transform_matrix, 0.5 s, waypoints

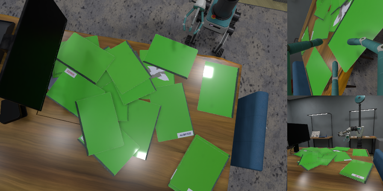R 656 -184 149, 89 4 -46, -46 -2 -89, 65, tips 0 -39 199, 34 20 199, -34 20 199. Base. Camera 1490 -141 1418, -23 -10 -97, -43 90 1
matrix: 0.050 -0.456 0.888 0.656 -0.999 -0.024 0.043 -0.184 0.001 -0.890 -0.457 0.149; gripper: 0.065; thumb: 0.000 -0.039 0.199; index: 0.034 0.020 0.199; middle: -0.034 0.020 0.199
base: 0.000 0.000 0.000

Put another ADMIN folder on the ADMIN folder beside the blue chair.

matrix: 0.044 -0.298 0.953 0.675 -0.999 -0.012 0.043 -0.185 -0.001 -0.954 -0.298 0.007; thumb: 0.000 -0.040 0.200; index: 0.033 0.020 0.199; middle: -0.034 0.020 0.200
